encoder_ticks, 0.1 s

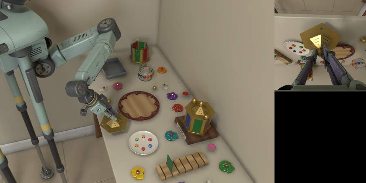R joints 24 111 89 137 100 100 46, 329 -391 871, 51 -26 -82, 44 90 -1, 18. Torso joints 605. Base. Camera -213 -1068 1775, 54 52 -66, 70 -71 2
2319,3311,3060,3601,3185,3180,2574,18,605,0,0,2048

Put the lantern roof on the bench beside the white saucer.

2349,3291,3120,3605,3244,3161,2554,8,605,0,0,2048
